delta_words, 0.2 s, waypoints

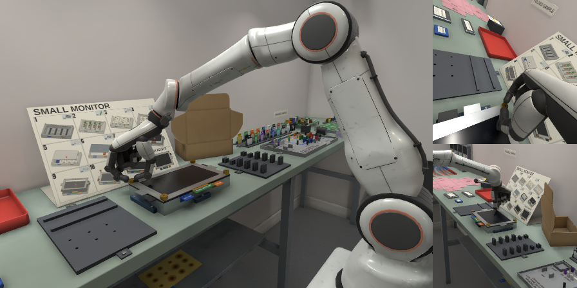R -257 297 712, -4 100 -2, -100 -4 -5, 2, tips 24 49 154, 26 83 156, 9 62 91, -14 58 81, -31 59 73. Base. Camera 339, 0 25 97, 100 2 0

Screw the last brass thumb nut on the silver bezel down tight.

R right 1 down 1 away 1 tipaway 1 cw 12 close 2t502505498i501495498m500501499r500502499l500501499 B500500500
